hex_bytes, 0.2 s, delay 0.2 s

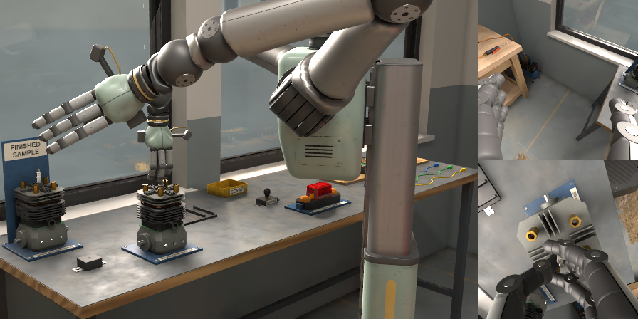R -221 443 1760, -1 100 0, 39 0 -92, 0, tips 0 -5 142, 23 -8 141, 0 12 148, -23 -6 141. L -289 193 1106, -84 50 22, 25 0 97, 126, tips 0 76 145, 23 -74 147, 0 -74 147, -23 -74 147. Base. Camera 661, 0 22 98, 100 -1 0

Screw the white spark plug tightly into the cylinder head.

80F8058007FC7EFAEEFFF8008327DC800800800800832827800800800800800800800800800000800800800800800800800800800800800800800800800
